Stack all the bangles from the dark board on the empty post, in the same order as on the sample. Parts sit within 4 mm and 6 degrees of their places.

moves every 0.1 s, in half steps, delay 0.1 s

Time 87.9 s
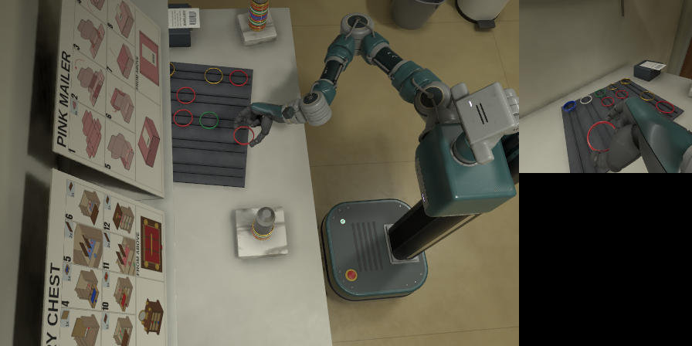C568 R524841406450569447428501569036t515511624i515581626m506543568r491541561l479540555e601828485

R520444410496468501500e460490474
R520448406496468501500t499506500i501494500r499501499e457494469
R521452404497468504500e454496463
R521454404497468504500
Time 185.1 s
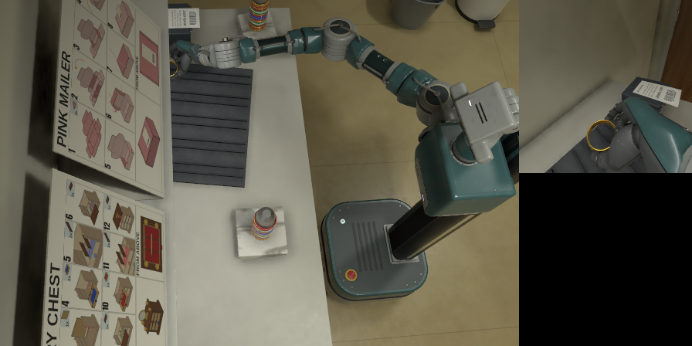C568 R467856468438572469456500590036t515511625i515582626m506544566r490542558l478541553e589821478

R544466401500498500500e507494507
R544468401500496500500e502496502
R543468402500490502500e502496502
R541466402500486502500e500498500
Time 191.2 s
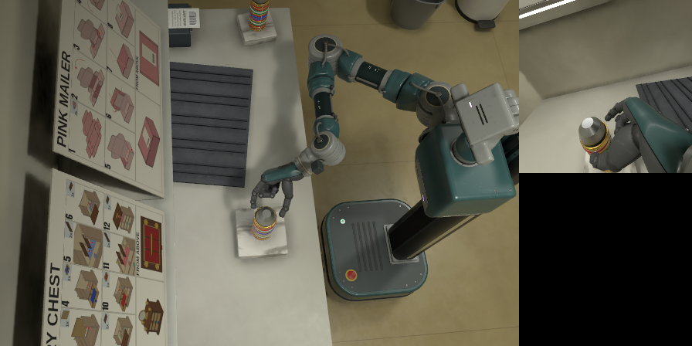C568 R539836360480564426404500526046t515505625i515589626m506544567r490542559l478541554e580824467

R518452563m500500506r500499506l500499502e543462563
R518436554m500500505l500500502e537454550
R513434537r500499505e527458538
R510442524m500500502r500500502l500500502
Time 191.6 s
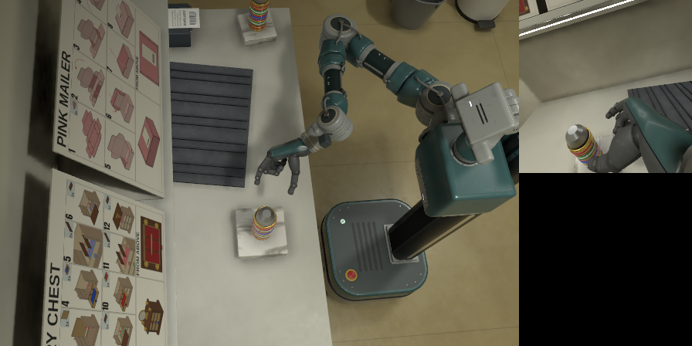C568 R542825370480564426404500526051t515502625i515592626m506543573r490540564l478540556e588815478

R505456515r500500502
R504470509l500500502
R504484503
Rl501499502
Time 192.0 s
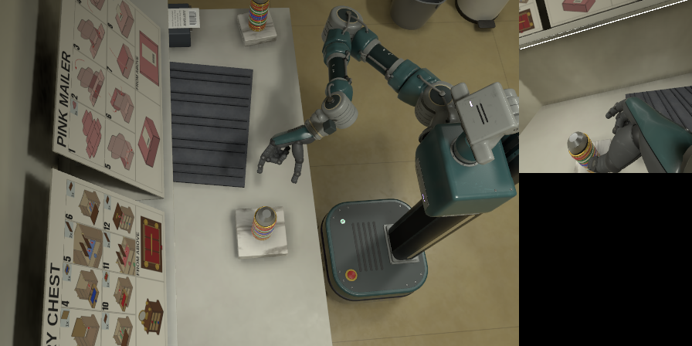C568 R542818373480564426404500526051t515502625i515592626m506544574r490540566l478540558e589812480

hold
R502500498
hold
hold
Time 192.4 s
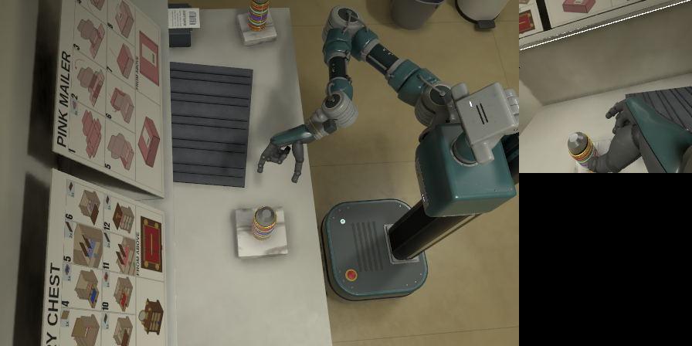C568 R542818373480564426404500526051t515502625i515592626m506544574r490540566l479539560e589812480

hold
hold
hold
hold
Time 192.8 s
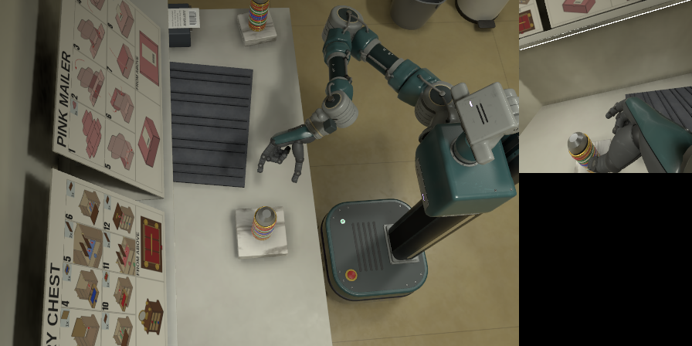C568 R542818373480564426404500526051t515502625i515592626m506544574r490540566l479539560e589812480

done
